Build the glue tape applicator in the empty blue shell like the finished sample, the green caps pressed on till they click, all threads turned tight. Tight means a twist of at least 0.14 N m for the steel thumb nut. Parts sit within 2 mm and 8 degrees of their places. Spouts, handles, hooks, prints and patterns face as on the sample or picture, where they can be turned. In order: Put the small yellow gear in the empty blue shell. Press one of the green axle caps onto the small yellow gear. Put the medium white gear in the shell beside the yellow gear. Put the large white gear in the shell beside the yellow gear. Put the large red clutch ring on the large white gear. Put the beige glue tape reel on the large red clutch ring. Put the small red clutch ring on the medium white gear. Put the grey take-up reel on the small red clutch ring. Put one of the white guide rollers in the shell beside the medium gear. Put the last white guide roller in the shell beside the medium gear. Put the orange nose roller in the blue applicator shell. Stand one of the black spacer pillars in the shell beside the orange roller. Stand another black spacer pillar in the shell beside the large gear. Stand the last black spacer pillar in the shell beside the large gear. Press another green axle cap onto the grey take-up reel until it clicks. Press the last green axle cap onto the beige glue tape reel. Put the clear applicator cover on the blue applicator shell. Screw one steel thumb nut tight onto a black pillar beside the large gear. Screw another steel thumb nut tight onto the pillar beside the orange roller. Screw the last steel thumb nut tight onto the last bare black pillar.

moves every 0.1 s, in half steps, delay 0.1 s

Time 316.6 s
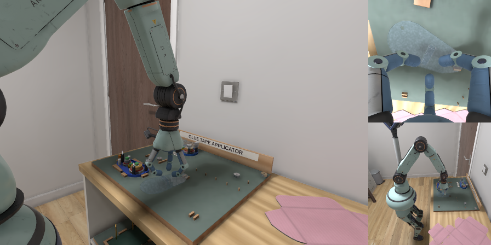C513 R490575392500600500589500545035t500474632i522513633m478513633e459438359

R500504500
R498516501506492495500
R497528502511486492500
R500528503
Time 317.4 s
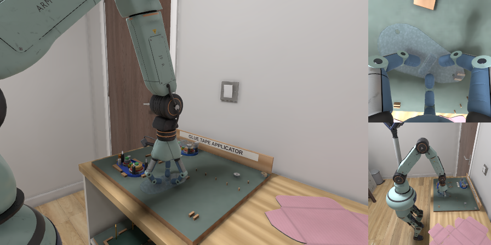C513 R489581393503600506586495551035t500474632i522513633m478513633e461441361

hold
Rt500506500i496498500m504498500
hold
Rt500506500i496498500m504498500
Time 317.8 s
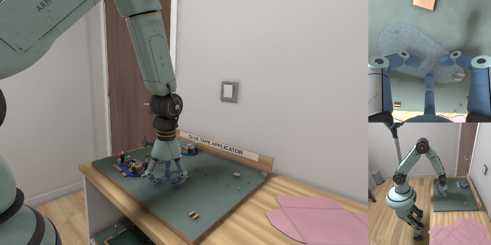C513 R489581393503600505586495550031t500477633i520512633m479512633e461441362

Ri496498500m504497500
Rt500503500i496497500m504497500
Rt500503500i496497500m504497500
Rt500498500i496497500m505498500
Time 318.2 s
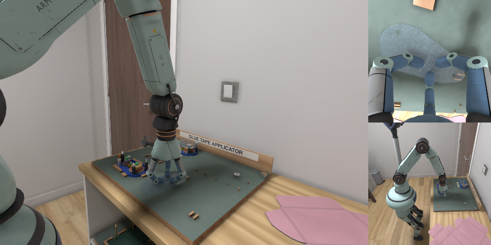C513 R489581393503600505586495550020t500482633i516509633m484509633e461441362

Ri501500500m505497500
Ri501501499m505497499
Rm505497500
Rt500503498i496498498m502499498
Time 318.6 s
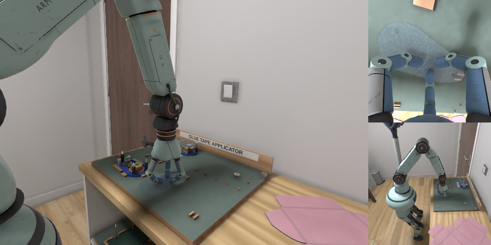C513 R489581393503600505586495550019t500479633i516509632m489507633e461441362

Rt500506497i492495496m504497496
Rt500509496i490494495m506495494
hold
Rm506494495
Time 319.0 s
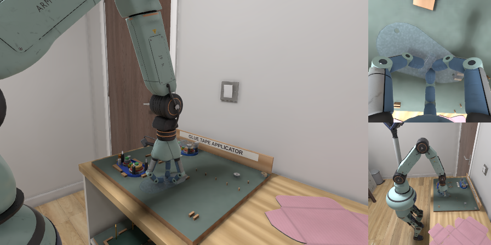C513 R489581393503600505586495550011t500482632i509507630m491507631e461441362

Ri497495498
Rt500507496m504493496
hold
hold
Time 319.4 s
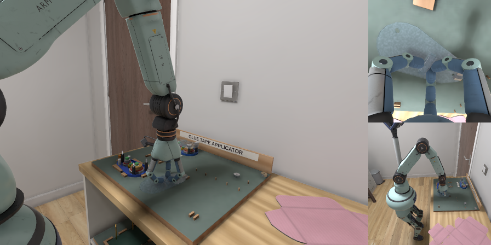C513 R489581393503600505586495550010t500482632i508507630m492507631e461441362

R500488500i499494498m503492496
R500472500500496500500
R500456500500478500500
R498442501498460501500
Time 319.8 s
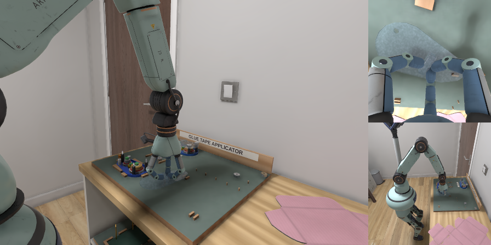C513 R489576393503600506583494556010t500481632i508507630m493507631e458437359

R490432507497444500500
R479432516497436500500m501492497
R460450530496436501500
R443474540497436502500
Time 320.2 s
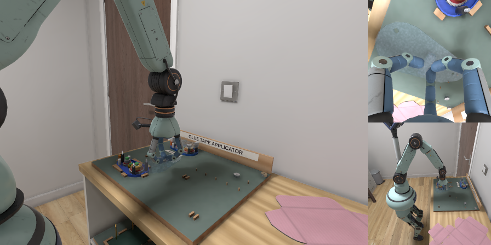C513 R484562397501600504549496587010t500481632i508507630m492506631e450431353

R435492546497436502500
R433498547497434500500i500494498
R433500547498436501500
R433500547498436501500
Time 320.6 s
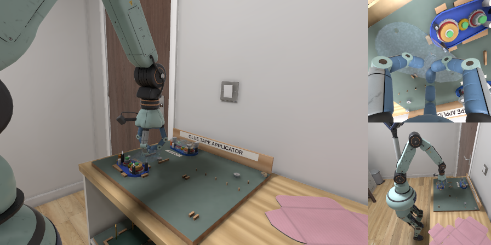C513 R472561406500600502508498600010t500481632i508507630m492506632e446431356

R433500547498436501500
R433502547498436501500
R444512542498436501500i501493498
R457524529497438502500
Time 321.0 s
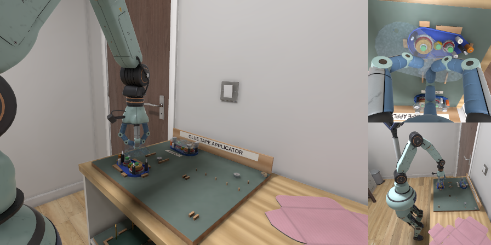C513 R456562417500600499454500589010t500481632i508506630m492506631e439433364

R476530518498444501500
R490530507498452501500
R498518501500472500500
hold
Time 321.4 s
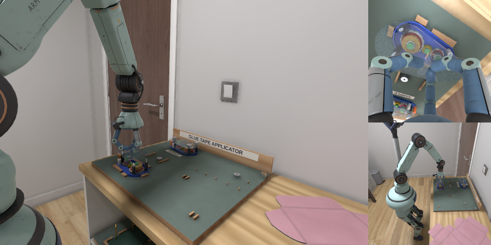C513 R453568420500600497427502569010t500481632i508506631m493506631e439437370

hold
hold
R500500500
R501504502500502503500
R500508503501504504500
